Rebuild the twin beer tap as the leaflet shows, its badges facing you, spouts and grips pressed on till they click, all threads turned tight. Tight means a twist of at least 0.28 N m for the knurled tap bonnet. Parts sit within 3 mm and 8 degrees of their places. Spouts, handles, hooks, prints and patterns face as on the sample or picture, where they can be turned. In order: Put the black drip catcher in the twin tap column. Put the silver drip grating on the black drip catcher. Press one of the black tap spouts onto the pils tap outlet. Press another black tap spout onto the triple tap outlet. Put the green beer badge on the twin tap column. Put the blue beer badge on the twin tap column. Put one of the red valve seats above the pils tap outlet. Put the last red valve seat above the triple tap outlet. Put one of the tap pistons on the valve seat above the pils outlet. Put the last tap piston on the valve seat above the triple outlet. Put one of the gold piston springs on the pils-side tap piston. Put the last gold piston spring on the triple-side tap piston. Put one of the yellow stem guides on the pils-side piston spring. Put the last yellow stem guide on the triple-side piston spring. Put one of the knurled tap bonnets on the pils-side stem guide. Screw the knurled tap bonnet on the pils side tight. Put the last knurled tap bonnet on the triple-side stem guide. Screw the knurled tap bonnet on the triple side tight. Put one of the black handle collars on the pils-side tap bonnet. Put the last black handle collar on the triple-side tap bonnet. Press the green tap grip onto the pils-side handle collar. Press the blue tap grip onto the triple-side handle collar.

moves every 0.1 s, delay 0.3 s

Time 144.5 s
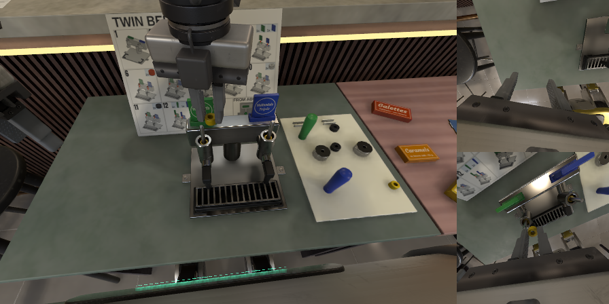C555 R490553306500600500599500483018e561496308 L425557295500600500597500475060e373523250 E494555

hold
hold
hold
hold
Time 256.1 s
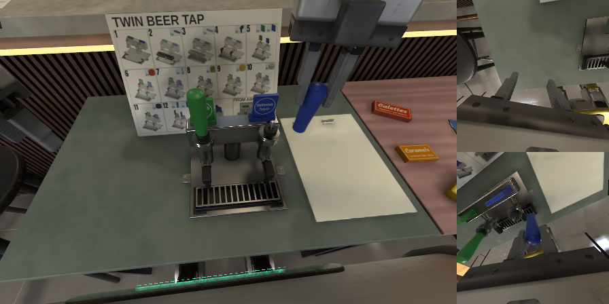C555 R527543307498599483599499483029e597502297 L425558295500600500597500475060e373523250 E494555

R496507502
hold
hold
hold
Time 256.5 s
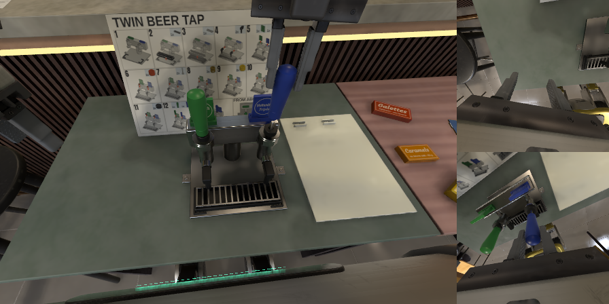C555 R520542309497599483599500483029e590500300 L425558295500600500597500475060e373523250 E494555

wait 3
R501504499500500500490
R501508499500500500490
R501510500500500500490
R500510500
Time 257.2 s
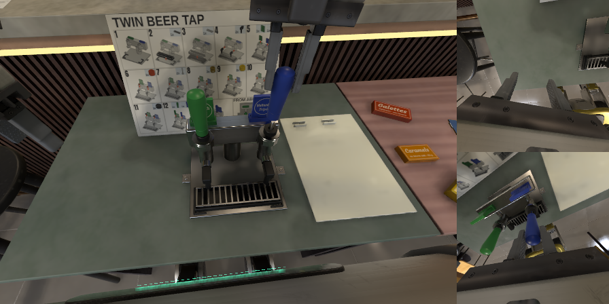C555 R520543309497599483599500483029e591500300 L425558295500600500597500475060e373523250 E494555

R500511500
R500513500
R500512500
R500510500
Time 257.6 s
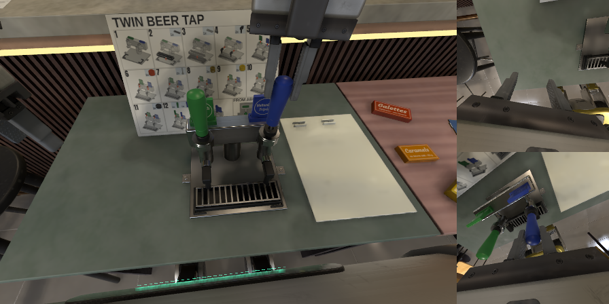C555 R520547309497599483599500483028e592503301 L425558295500600500597500475060e373523250 E494555

R500513500
R500516500
hold
hold
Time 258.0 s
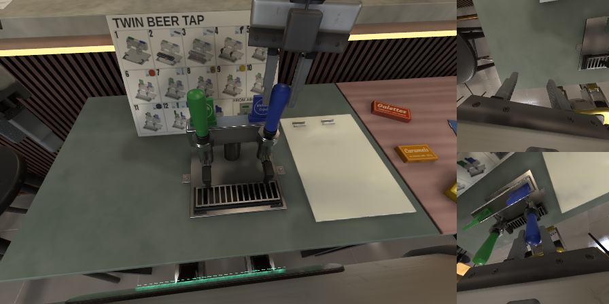C555 R520549309497599484599500483028e592504302 L425558296500600500597500475060e373524250 E494555

R501516500
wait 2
R501510500
R501504500
R501500500
R501498500
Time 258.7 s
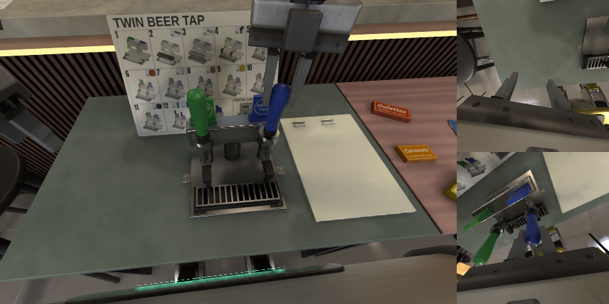C555 R520549309497599484599500483028e592504302 L425558296500600500597500475060e373524250 E494555

R500498500
R500498500
hold
hold
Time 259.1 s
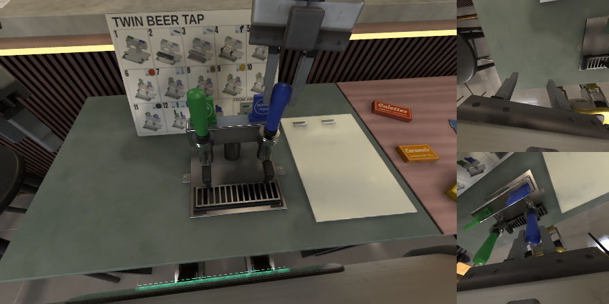C555 R521549309497599483599500483028e592503301 L425557295500600500597500475060e373523250 E494555

hold
R500503500e500498499
R500507500e501500499
R500509500e501502500
R500513500
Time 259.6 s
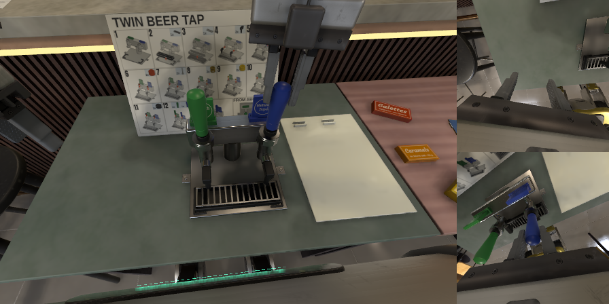C555 R521549309497599483599500483028e592503301 L425558296500600500597500475060e373523250 E494555

R500516500
R500519500
hold
hold
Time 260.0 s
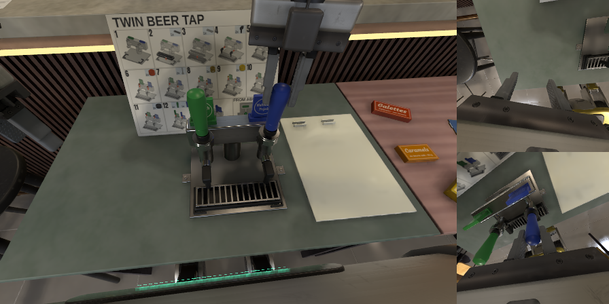C555 R521549309497599484599500483028e592503301 L425557296500600500597500475060e373523250 E494555

hold
hold
hold
R500511500
R500504500
